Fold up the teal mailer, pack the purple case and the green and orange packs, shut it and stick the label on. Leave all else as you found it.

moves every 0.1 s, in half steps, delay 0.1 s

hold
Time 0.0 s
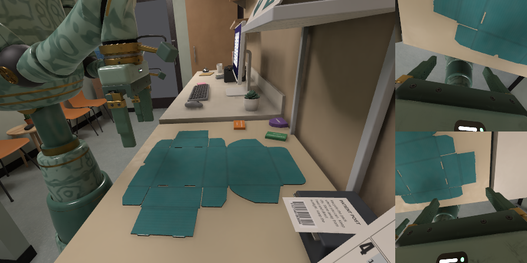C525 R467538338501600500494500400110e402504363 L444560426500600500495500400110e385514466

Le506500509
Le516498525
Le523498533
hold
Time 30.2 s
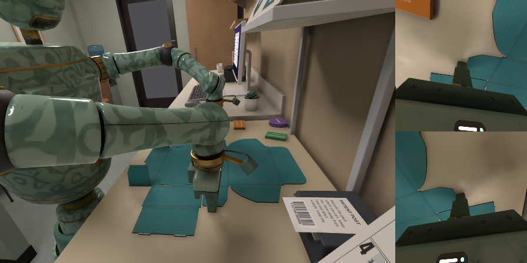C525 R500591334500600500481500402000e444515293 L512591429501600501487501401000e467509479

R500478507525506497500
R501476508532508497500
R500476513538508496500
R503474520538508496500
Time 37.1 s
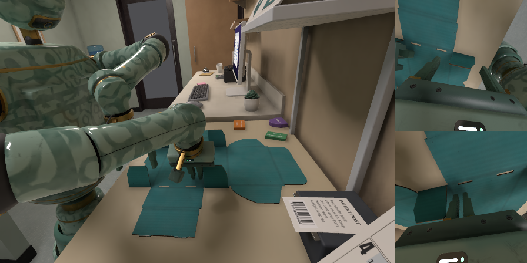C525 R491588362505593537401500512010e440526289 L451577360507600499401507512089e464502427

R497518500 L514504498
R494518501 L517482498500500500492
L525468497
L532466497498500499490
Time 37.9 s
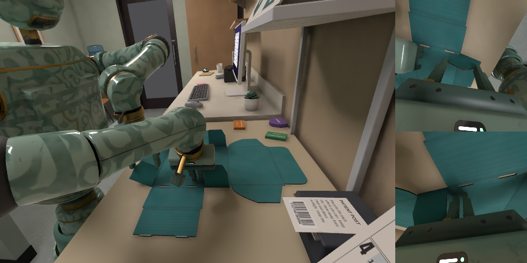C525 R491590362505593537401501512009e440527289 L458573359505600499401505511068e465502429

L459552517
L473562525499500492500
L493560525499500492500
L504548521499500492500
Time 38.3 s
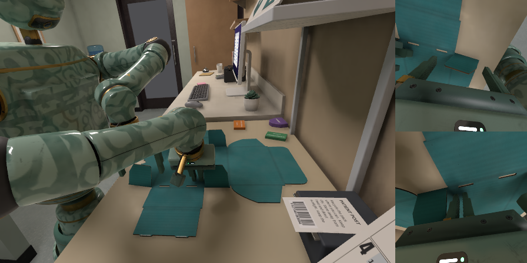C525 R491590362505593537401501512009e440527289 L453581361508600499401508511108e465505429

L519520512499500492500
L525494504497500488500
L523472500494500478500
L514460498492500471478
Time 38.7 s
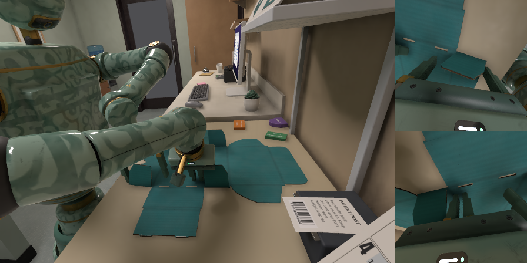C525 R491590362505593537401501512009e440527289 L455588364516599497402516511108e466507430

L516450499490500470500
L526448499488498473460
L530466500487498490470
L528488499490500507480
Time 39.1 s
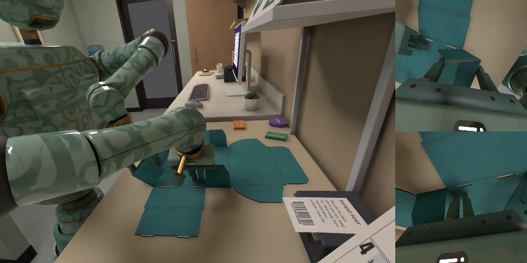C525 R492589362506593537401501512009e440527289 L456578364534594490407534509059e464497430

L520502497495502524500
L515512497497504533484
L510514497499504534500
L506516499500504533488
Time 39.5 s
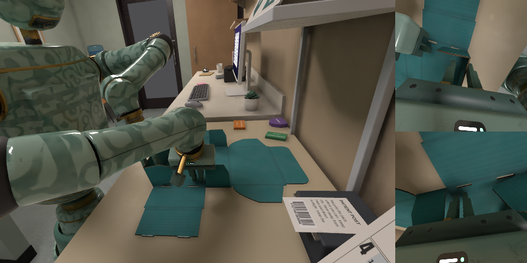C525 R492590362505593537401501512009e440527289 L460578364521597486403522508024e468502438

L500512500501504526500
L497510500501502516488
L493510500501500508500
L490510500500500507500
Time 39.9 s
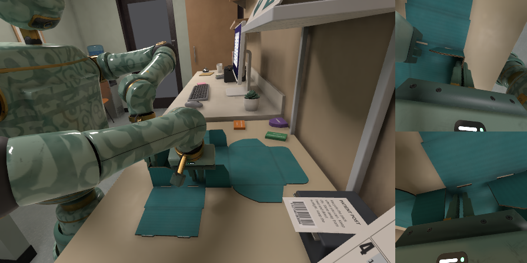C525 R492590362505593537401501512009e440527289 L460580364502599486401504511002e469508441

L490510500501502506500
L490510500501502506500
hold
hold
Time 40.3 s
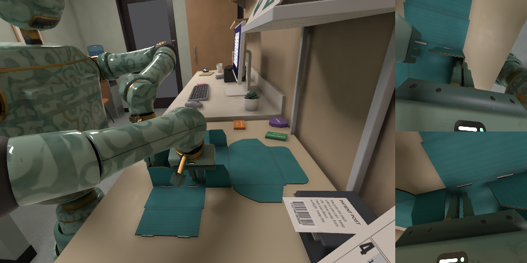C525 R492590362505593537401501512009e440527289 L460580364501599485401503511002e469508441

hold
R500492500503498502503
R504462501512498501516
R506426499535498497500
R501406496558500494527
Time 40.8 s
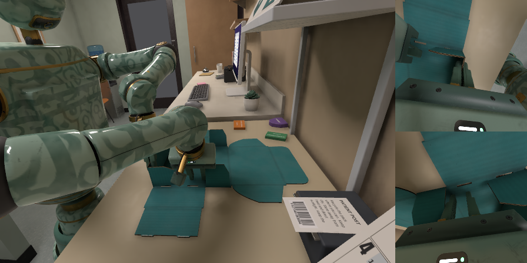C525 R492587362504591540401500511025e439526288 L460580364501599485401503511002e469508441

R508420489560500493500
R525446487550500493535
R537480488541500496500 L496512502
R543502490532500497526
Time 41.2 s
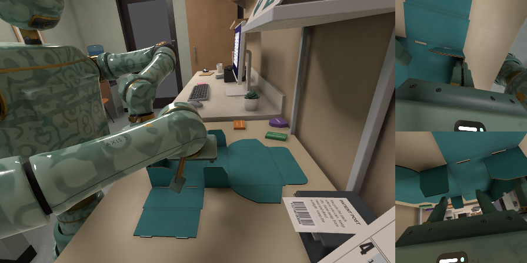C525 R494572361507570571401500510082e430531280 L459580364500599485401502511002e469508441

R537520491525500497500
R528534493520502497500
R512552497511502498500
R500564500
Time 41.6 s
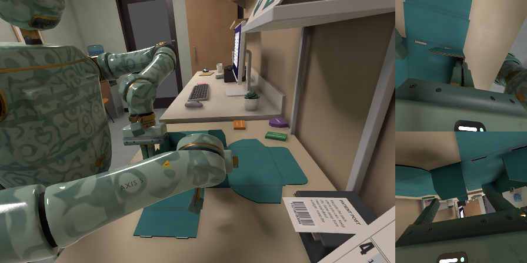C525 R501575359508555583401500510108e431539282 L459580364500599485401502511002e469508441

R494564501
R494548501500500500500
R494518501
R493490500
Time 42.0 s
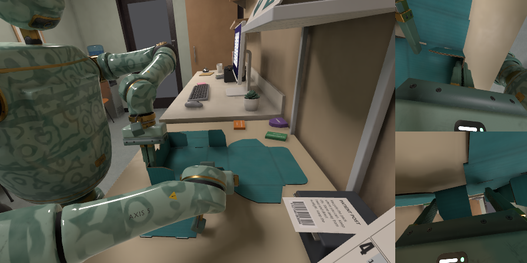C525 R501587359509553584401500510108e430545285 L459580364500599485401502511002e469508441

R490472500503500500500
R486466502
R481462505508500499500
R475460506511500498500
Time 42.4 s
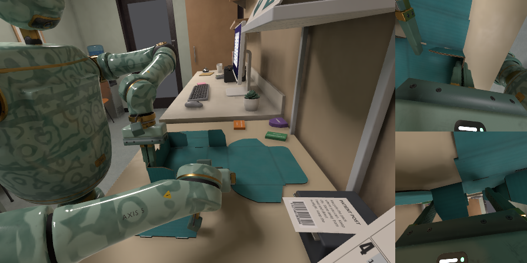C525 R499583359509552585401500510108e428544283 L459580364500599485401502511002e469508441

R465464506516500499500
R458468508516500499500
R454474510516498499500
R452480511516498499480
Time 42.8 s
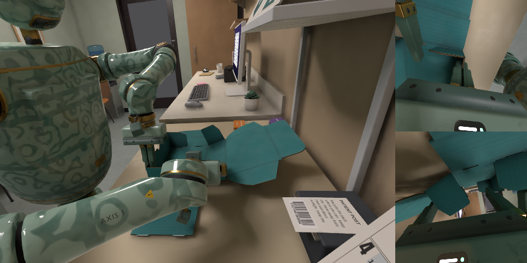C525 R493575360511544589401501511109e423544278 L458580364499599486401500512002e469509441

R450488510517498501500
R450500510519498502477
R460512510519498502500
R471520508518498503497
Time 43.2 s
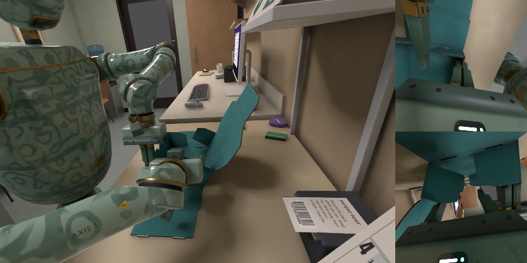C525 R485571362511535593401502511075e415547274 L458580364499599485401501512002e469509441

R482522507518500503500
R491520506518500503500
R496522505518500503500
R499522504515500504500
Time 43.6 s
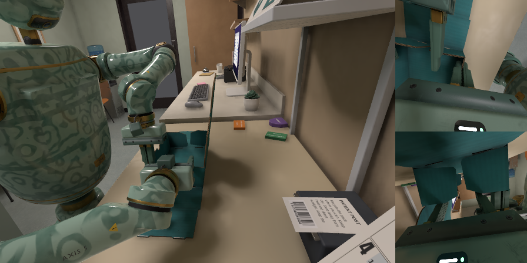C525 R479572363511520597401502510065e410552275 L458580364500599485401501512002e469509441

R502522501509500504500
hold
hold
R504522498500500507500
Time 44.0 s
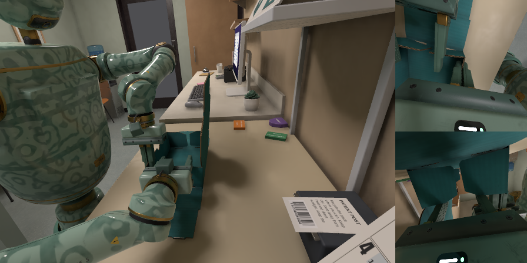C525 R478572364510512599401503510065e409556276 L458580364500599485401501512002e469509441

hold
hold
L504502498500500500500
hold
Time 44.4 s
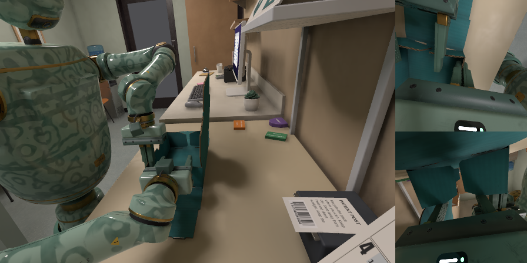C525 R478572364510511599401503510064e409556276 L458580364500599485401502512002e469509441

hold
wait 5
L503502500500500500520
hold
hold
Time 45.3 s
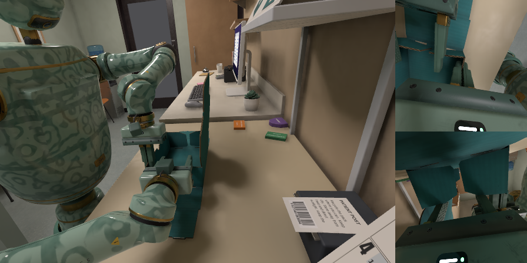C525 R478572364510511599401503510064e409556276 L458580364500599485401502512002e469509441

hold
hold
hold
L504500498
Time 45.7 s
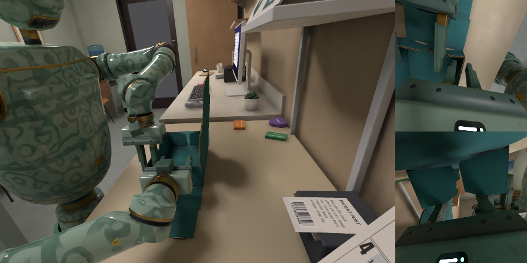C525 R478572364510511599401503510065e409556276 L458580364500599485401502512022e469509441

L506478505502498504500
L509442514501496506496
L516428535501488506500
L520442556501476506495
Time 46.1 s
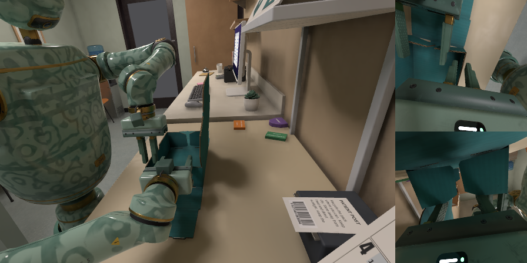C525 R478572364510511599401503510065e409556276 L459572366499599485400500510018e469505443

L525464579500464507500
L529484595500456507496
L531492604500450510500
L531494604500448510500
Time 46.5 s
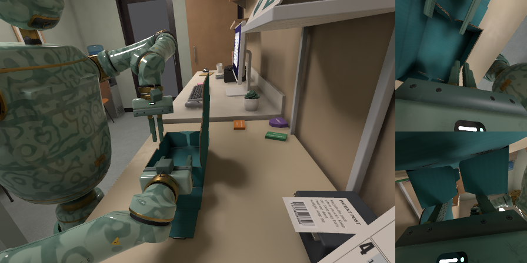C525 R478572364510511599401503510065e409556276 L464565383499599484401496483009e469497459

L531496604500448510500
L531496604501448508491
L534502601501448508500
L539510600504448508500
